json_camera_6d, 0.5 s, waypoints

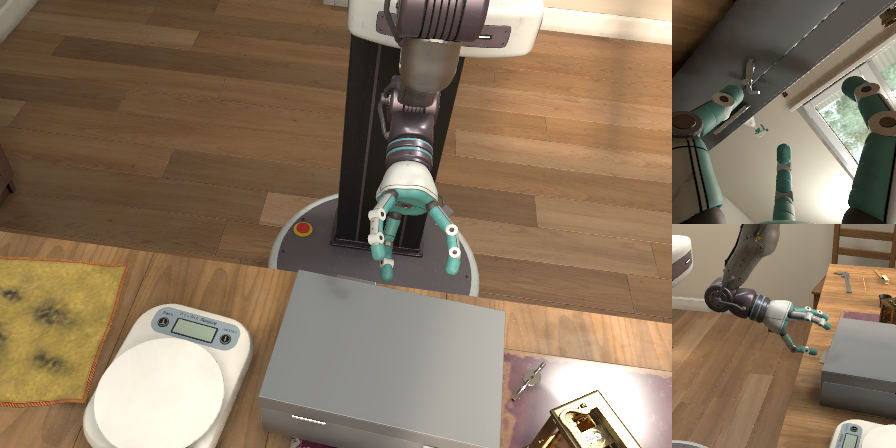R 79 46 756, -10 92 -38, 33 -33 -88, 84, tips 0 -44 123, 50 29 124, -39 22 123. Camera 703, 5 -66 -75
{"arm": {"position": [0.079, 0.046, 0.756], "rotation": [0.937, 0.219, 0.272, 0.334, -0.330, -0.883], "gripper": 0.084, "thumb": [0.000, -0.044, 0.123], "index": [0.050, 0.029, 0.124], "middle": [-0.039, 0.022, 0.123]}}

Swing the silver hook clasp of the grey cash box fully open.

{"arm": {"position": [0.075, 0.056, 0.738], "rotation": [0.990, 0.137, 0.037, 0.092, -0.420, -0.903], "gripper": 0.085, "thumb": [0.000, -0.044, 0.123], "index": [0.050, 0.029, 0.124], "middle": [-0.039, 0.023, 0.123]}}
